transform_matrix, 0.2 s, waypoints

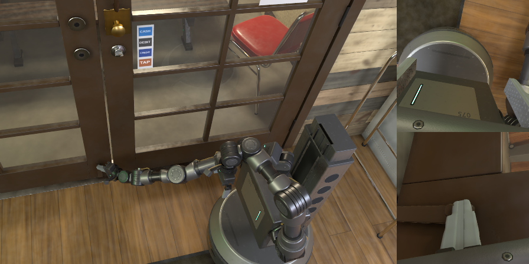R 786 -571 165, 67 -66 -35, 25 -24 94, 0. L 310 -34 720, 2 0 -100, -1 -100 0, 110. Camera 770 707 2104, -25 -57 -78, -96 26 11
right matrix: 0.703 0.251 0.666 0.786 0.711 -0.238 -0.661 -0.571 -0.008 0.938 -0.346 0.165; gripper: 0.000
left matrix: 1.000 -0.011 0.021 0.310 -0.011 -1.000 0.000 -0.034 0.021 0.000 -1.000 0.720; gripper: 0.110

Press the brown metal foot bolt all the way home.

right matrix: 0.709 0.261 0.655 0.785 0.705 -0.257 -0.661 -0.571 -0.004 0.930 -0.366 0.150
left matrix: 1.000 -0.012 0.016 0.313 -0.012 -1.000 0.004 -0.036 0.016 -0.004 -1.000 0.718
